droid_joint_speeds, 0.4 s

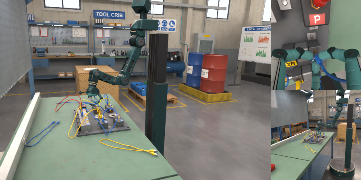R joints -17 18 96 15 -94 145, 462 120 915, -14 -22 -97, -55 -80 26, 15, tips 0 -15 136, 14 8 136, -14 8 136. Torso joints 760. Base. Camera 683 1664 1414, -33 -91 -24, -94 33 2

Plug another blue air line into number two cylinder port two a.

[0.27, -0.31, 0.35, 0.50, 0.31, -0.21, 0.89, 0.000, 0.000, 0.000, 0.000, 0.000, 0.000, 0.000, 0.000, 0.000, 0.000, 0.000, 0.000, 0.000]
